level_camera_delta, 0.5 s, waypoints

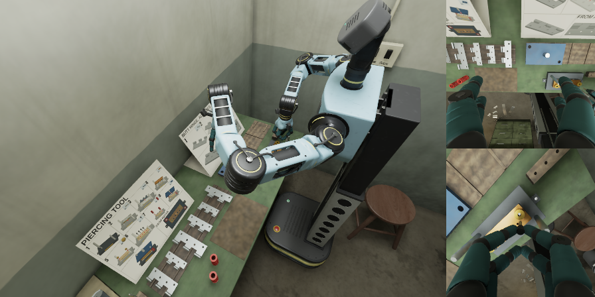R 252 858 817, 0 100 0, 95 0 31, 7, tips 19 -11 130, 19 11 131, -19 7 128, -19 -6 128. L -46 640 608, 0 100 0, 49 0 87, 112, tips 19 66 131, 19 -66 131, -19 -66 131, -19 66 131. Base. Camera 1002, -6 75 66, 100 8 0

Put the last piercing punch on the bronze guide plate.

R497540474500516500493t500508497i500487495m500494497r500505497 L500500500500500500500 B500500500
